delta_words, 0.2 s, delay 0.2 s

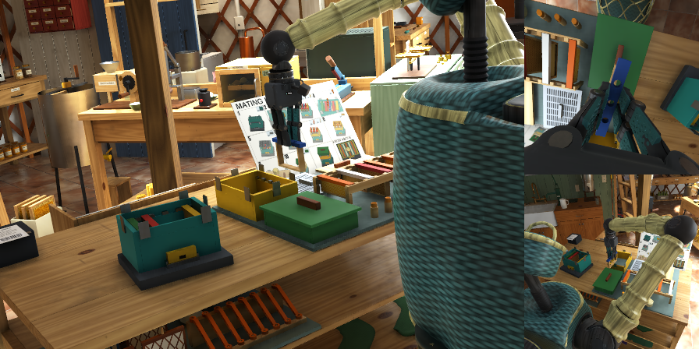R 25 418 1750, 2 100 -3, -86 1 -50, 17. Base. Camera 654, -3 28 96, 99 10 0

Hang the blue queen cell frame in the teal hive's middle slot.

R left 87 up 6 near 52 cw 1 tipleft 1 close 8 B500500500
